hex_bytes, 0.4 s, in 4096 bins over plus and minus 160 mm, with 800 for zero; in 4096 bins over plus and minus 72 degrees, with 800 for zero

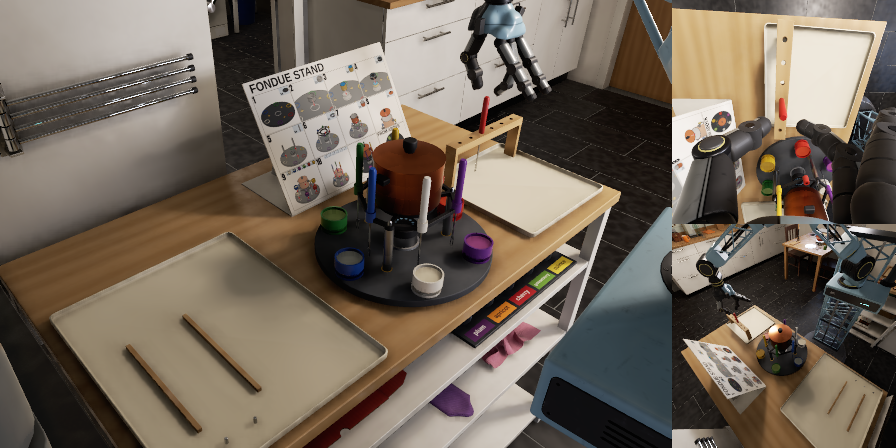R 346 489 1259, 3 100 -3, 66 -5 -75, 33, tips 0 -30 176, 30 122 159, 0 27 178, -30 125 157. Camera 727, 0 57 82, 100 0 0

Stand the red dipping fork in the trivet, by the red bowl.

8087F98E8800800800C71800800800800800800800800800800800800
